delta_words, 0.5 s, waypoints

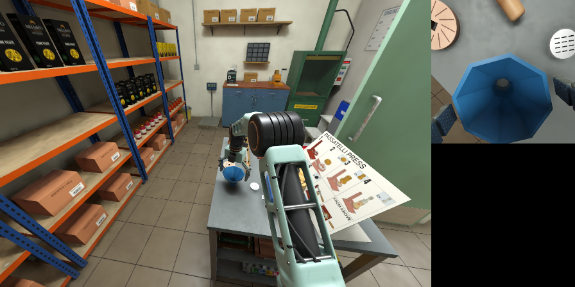R 99 588 576, 0 100 -1, 86 -1 -51, 138. Base. Head 12 33. Camera 1467, 0 55 84, 100 0 0

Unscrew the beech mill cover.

R right 6 up 54 near 2 cw 16 B500500500
